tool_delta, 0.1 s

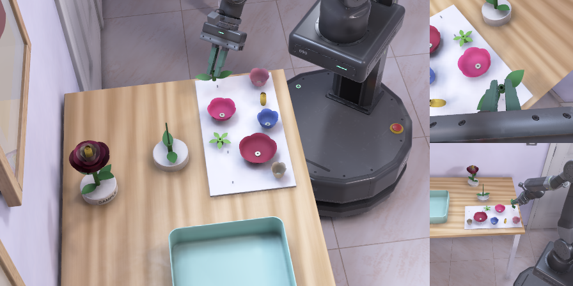R -59 1391 1322, -29 77 -56, -89 0 46, 10. Camera 1477, -3 79 61, 100 4 0

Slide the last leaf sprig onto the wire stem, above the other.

R548504503502500498497
